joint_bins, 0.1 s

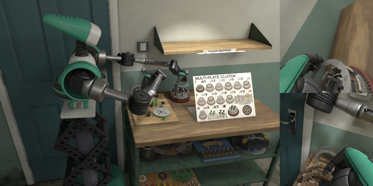R joints 73 22 -74 88 113 -63 -25, 385 114 178, -42 19 -89, 8 98 18, 2, tips 15 34 124, 16 59 125, 6 44 74, -10 40 66, -21 39 59. L joints 81 19 -79 48 35 -75 71, 706 240 122, 3 12 -99, -79 -61 -9, 96, tips 16 18 119, 21 -112 120, 4 -110 123, -13 -106 122, -28 -104 102. Torso joints 314. Base. Camera 143 -1204 801, 15 88 -44, 99 -17 0

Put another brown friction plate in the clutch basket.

128 128 128 128 128 128 128 7 128 128 128 128 128 128 128 128 128 128 128 128 128 128 128 125 127 128 125 127 132 128 255 128 128 128 128 128 128 128 128 128 128 128 128 128 128 128 128 128 128 128
